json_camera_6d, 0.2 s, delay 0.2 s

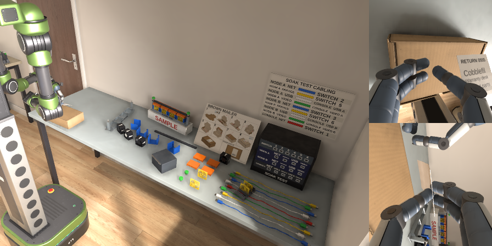R -886 -135 1914, 44 -21 87, 19 -93 -32, 0, tips 0 -4 145, 12 8 146, -12 9 147. L -935 -163 2025, 26 89 36, 85 -4 -53, 5, tips 0 12 145, 12 -10 146, -12 -10 147. Base. Camera 1143, 7 -84 -54
{"right": {"position": [-0.886, -0.135, 1.914], "rotation": [-0.878, -0.304, 0.368, 0.188, -0.929, -0.319], "gripper": 0.000, "thumb": [0.000, -0.004, 0.145], "index": [0.012, 0.008, 0.146], "middle": [-0.012, 0.009, 0.147]}, "left": {"position": [-0.935, -0.163, 2.025], "rotation": [0.460, -0.446, 0.768, 0.848, -0.035, -0.529], "gripper": 0.005, "thumb": [0.000, 0.012, 0.145], "index": [0.012, -0.010, 0.146], "middle": [-0.012, -0.010, 0.147]}, "base": [0.000, 0.000, 0.000]}

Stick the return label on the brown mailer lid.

{"right": {"position": [-0.901, -0.133, 1.915], "rotation": [-0.885, -0.299, 0.356, 0.184, -0.929, -0.322], "gripper": 0.000, "thumb": [0.000, 0.008, 0.139], "index": [0.012, -0.003, 0.140], "middle": [-0.012, -0.004, 0.141]}, "left": {"position": [-0.935, -0.163, 2.025], "rotation": [0.460, -0.446, 0.768, 0.848, -0.035, -0.529], "gripper": 0.005, "thumb": [0.000, 0.012, 0.145], "index": [0.012, -0.011, 0.147], "middle": [-0.012, -0.010, 0.147]}, "base": [0.000, 0.000, 0.000]}
